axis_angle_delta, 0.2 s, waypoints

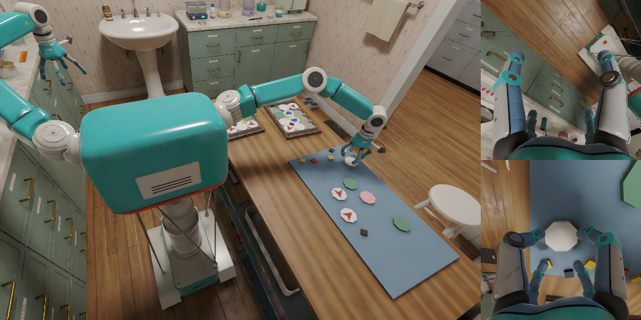R -170 -788 50, -1 1 -100, 57 82 1, 66, tips 0 -40 123, 39 0 123, 0 39 123, -40 0 123. L 498 282 274, 0 0 -100, 0 -100 0, 126, tips 0 73 123, 73 0 123, 0 -73 123, -73 0 123. Base. Camera -598 10 768, 60 -32 -74, -41 -91 6

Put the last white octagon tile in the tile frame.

right position: -0.6 0.0 -0.4; rotation: -0.48 0.40 0.78 0.1; gripper: 6.6; thumb: 0.0 0.0 0.0; index: 0.1 0.0 0.0; middle: 0.0 0.0 0.0; ring: 0.0 0.0 0.0
left position: 0.0 0.0 0.0
base: 0.0 0.0 0.0
